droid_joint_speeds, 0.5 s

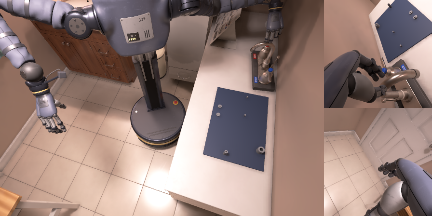R joints 22 122 -52 138 51 -23 61, 351 -410 323, 0 0 -100, 100 0 0, 96, tips 15 -12 123, 21 106 124, 4 106 125, -13 107 122, -28 104 102. L joints -45 35 87 86 87 -95 -84, 106 687 264, 8 18 -98, -92 39 0, 14, tips 15 -32 125, 24 -62 126, 6 -62 126, -10 -40 66, -21 -39 59. Torso joints 834. Base. Camera 800 0 1011, -49 3 -87, 21 97 -8

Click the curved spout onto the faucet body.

[0.00, 0.00, 0.00, 0.00, 0.00, 0.00, 0.00, 0.00, 0.000, 0.000, 0.000, 0.000, 0.000, 0.000, 0.000, 0.000, 0.000, 0.000, 0.000, 0.000, 0.000, 0.000, 0.000, 0.03, -0.40, 0.07, 0.47, -0.06, 0.21, -0.15, 1.00, 0.000, -0.016, 0.000, 0.000, 0.015, 0.000, 0.000, 0.018, 0.000, 0.000, 0.000, 0.000, 0.000, 0.000, 0.000, 0.000, 0.000, 0.000, 0.000]
